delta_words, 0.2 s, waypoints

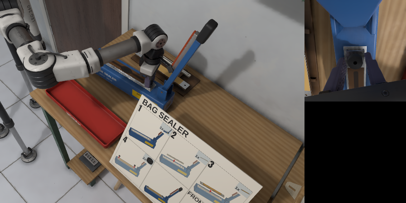R 66 812 692, 1 100 0, -40 0 -92, 34. Base. Camera 1725, 7 81 59, 100 -9 0

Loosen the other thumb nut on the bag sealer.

R right 0 cw 32 B500500500
